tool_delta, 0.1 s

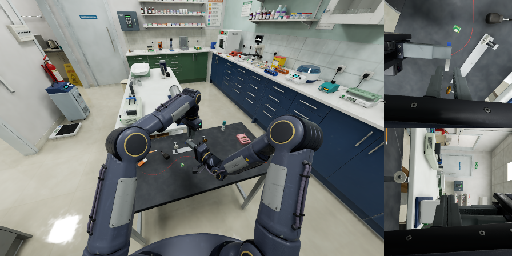R -20 500 478, -67 -1 74, -9 -99 -9, 0. L -5 472 505, 0 100 0, -67 0 74, 16. Base. Camera 1540, 0 64 77, 100 0 0

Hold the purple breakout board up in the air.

R500500500501500501500 L532515488500500506500 B500500500
